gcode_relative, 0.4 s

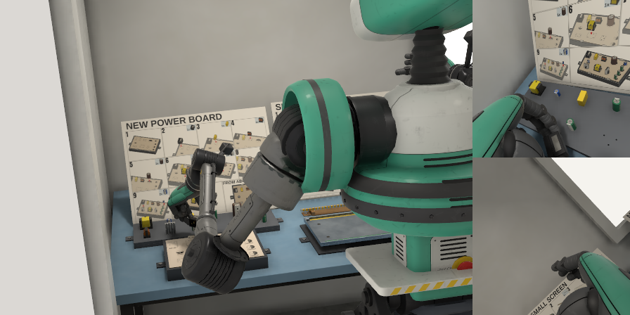R 528 -167 1207, 56 83 -5, 82 -56 11, 96, tips 15 -12 123, 21 106 124, 4 106 125, -13 107 122, -28 104 102. L 509 391 867, 18 -18 -97, -67 -75 1, 26, tips 15 -23 124, 23 -64 125, 7 -64 125, -10 -40 59, -21 -40 53. Base. Camera -989 482 1505, 94 -13 -31, -16 -99 -6

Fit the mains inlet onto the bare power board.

T2 G91 G1 X-33.2 Y42.8 Z-0.9 A0.1 B0.2 C-32.7 S10.6
T2 M100 (ring) 0.1 -1.3 -2.3
T2 M100 (little) 0.0 -0.3 -1.1
